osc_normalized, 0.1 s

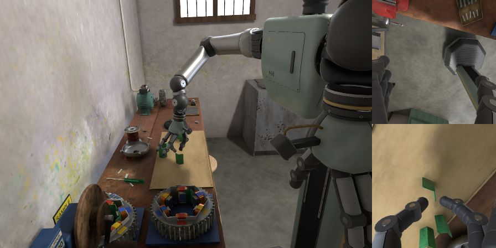R 424 -362 92, 11 6 -99, 86 50 12, 17, tips 0 -18 145, 23 99 133, 0 16 147, -23 103 129. L 303 450 400, 0 0 -100, 0 -100 0, 126, tips 0 76 145, 23 -74 147, 0 -74 147, -23 -74 147. Base. Camera 529 684 649, -13 -92 -38, -99 16 -4

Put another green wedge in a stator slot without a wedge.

[0.003, 0.004, -0.015, 0.000, 0.000, 0.000, 0.74, 0.000, 0.000, 0.000, 0.000, 0.000, 0.000, 0.000, 0.000, 0.000, 0.000, 0.000, 0.000, 0.000, 0.000, 0.000, 0.000, 0.000, 0.000, -1.00, 0.000, 0.000, 0.000, 0.000, 0.000, 0.000, 0.000, 0.000, 0.000, 0.000, 0.000, 0.000, 0.000, 0.000, 0.000]
